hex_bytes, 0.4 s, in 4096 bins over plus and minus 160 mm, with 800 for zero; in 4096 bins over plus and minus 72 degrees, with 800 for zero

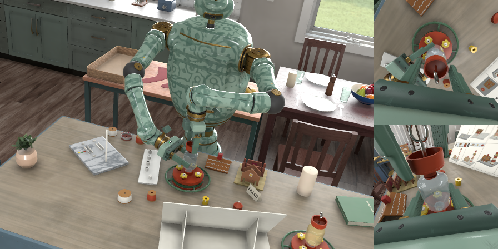R 119 945 1371, 84 23 -49, -50 -2 -87, 52. L 117 874 1372, 0 100 -1, 25 -1 -97, 60. Base. Camera 1855, 5 50 87, 99 -11 0

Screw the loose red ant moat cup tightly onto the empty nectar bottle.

8008008008008008009357FD7FB7FD8018007D297F800800800
